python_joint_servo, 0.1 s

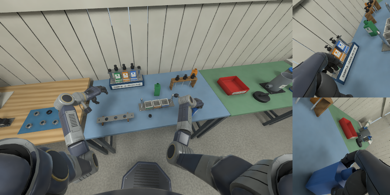R joints -29 28 48 64 -63 -58 44, 549 -342 102, -10 -29 -95, 67 -72 15, 47, tips 15 14 124, 23 76 125, 7 76 125, -11 42 56, -22 42 51. L joints 43 18 -11 91 49 -74 -65, 527 329 225, 34 -4 -94, -80 52 -31, 70, tips 15 -5 124, 21 -89 126, 4 -90 125, -12 -90 122, -28 -92 108. Torso joints 745. Base. Camera 108 5 799, 60 3 -80, 5 -100 0
right.servo_j([-0.500, 0.497, 0.832, 1.124, -1.103, -1.008, 0.769])
right.gripper.move(0.047)
right.move_thumb(0.015, 0.014, 0.124)
right.move_index(0.023, 0.076, 0.125)
right.move_middle(0.007, 0.076, 0.125)
right.move_ring(-0.011, 0.042, 0.056)
right.move_little(-0.022, 0.042, 0.051)
left.servo_j([0.756, 0.316, -0.200, 1.582, 0.851, -1.300, -1.131])
left.gripper.move(0.070)
left.move_thumb(0.015, -0.005, 0.124)
left.move_index(0.021, -0.089, 0.126)
left.move_middle(0.004, -0.090, 0.125)
left.move_ring(-0.012, -0.090, 0.122)
left.move_little(-0.028, -0.092, 0.108)
torso.move(0.745)
base.move(0.000, 0.000, 0.000)

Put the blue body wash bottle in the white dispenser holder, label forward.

right.servo_j([-0.495, 0.494, 0.831, 1.107, -1.104, -0.994, 0.788])
right.gripper.move(0.032)
right.move_thumb(0.018, 0.048, 0.115)
right.move_index(0.022, 0.058, 0.121)
right.move_middle(0.006, 0.060, 0.120)
right.move_ring(-0.011, 0.043, 0.056)
right.move_little(-0.021, 0.041, 0.051)
left.servo_j([0.756, 0.316, -0.200, 1.581, 0.851, -1.300, -1.131])
left.move_thumb(0.015, -0.004, 0.124)
left.move_ring(-0.013, -0.090, 0.122)
left.move_little(-0.028, -0.092, 0.109)
